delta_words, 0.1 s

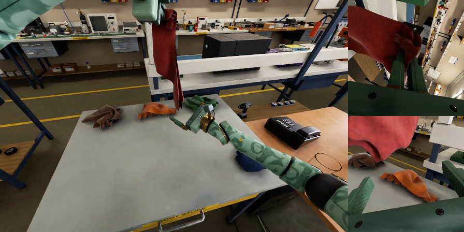R 30 359 474, -74 -2 67, 63 -37 68, 110. L -33 18 463, 22 42 88, 10 -91 41, 7. Base. Head -3 40. Camera 1316, 0 64 76, 100 0 0

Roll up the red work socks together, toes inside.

R right 0 L right 0 tipaway 0 close 2 B500500500
